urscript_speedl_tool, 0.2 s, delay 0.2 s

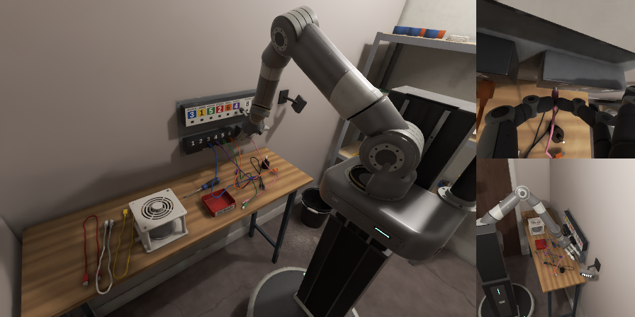R 94 574 1104, -11 81 58, 76 -31 58, 4, tips 0 -16 159, 30 124 157, 0 12 161, -30 121 160. Base. Camera 1562, 4 55 84, 100 -7 0

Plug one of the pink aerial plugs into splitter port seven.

speedl(in_tool([0.004, 0.000, 0.012, 0.00, 0.00, 0.00]), a=5)
rq_move(255)
set_thumb([0.000, 0.000, 0.000])
set_index([0.000, 0.000, 0.000])
set_middle([0.000, 0.000, 0.000])
set_ring([0.000, 0.000, 0.000])
set_base([0.000, 0.000, 0.00])
